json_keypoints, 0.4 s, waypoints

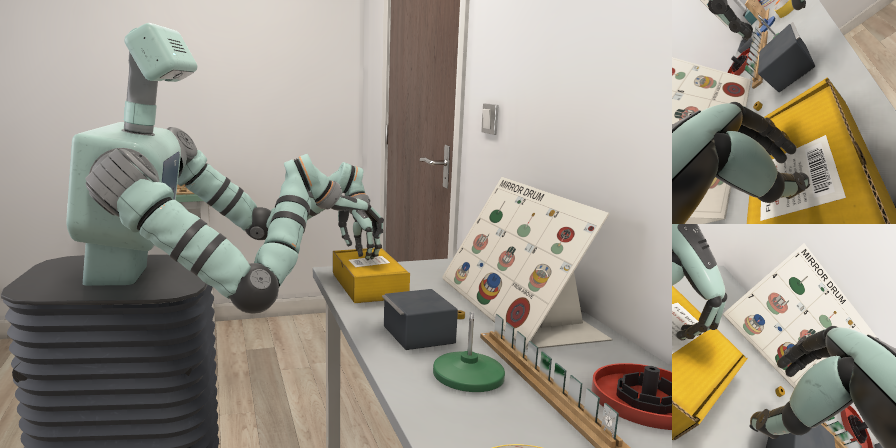R 542 -52 165, 24 4 -97, 96 16 24, 50, tips 12 8 105, 18 71 105, 4 71 105. L 565 78 86, -3 -7 -100, -50 87 -5, 22, tips 13 -22 104, 17 -56 105, 3 -56 105. Base. Camera 383 -1323 515, 8 97 -24, 100 -8 0
{"right": {"points": [512.8, -56.7, 281.8, 508.0, -57.9, 156.8, 575.1, -46.6, 173.9], "thumb": [12.2, 8.0, 104.6], "index": [17.6, 70.5, 105.1], "middle": [3.8, 70.8, 105.4]}, "left": {"points": [568.6, 86.2, 205.6, 554.9, 96.0, 85.0, 575.7, 59.9, 86.9], "thumb": [12.7, -22.1, 104.4], "index": [17.5, -56.2, 105.4], "middle": [3.3, -56.4, 105.0]}, "base": [0.0, 0.0, 0.000]}

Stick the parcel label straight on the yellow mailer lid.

{"right": {"points": [512.1, -55.9, 281.5, 507.4, -57.0, 156.6, 574.6, -45.8, 173.7], "thumb": [12.3, 7.7, 104.6], "index": [17.6, 70.1, 105.1], "middle": [3.9, 71.0, 105.4]}, "left": {"points": [548.7, 81.0, 193.8, 536.6, 93.5, 73.3, 557.4, 57.3, 74.7], "thumb": [12.8, -22.1, 104.4], "middle": [3.3, -56.2, 105.1]}, "base": [-0.3, -0.3, 0.000]}
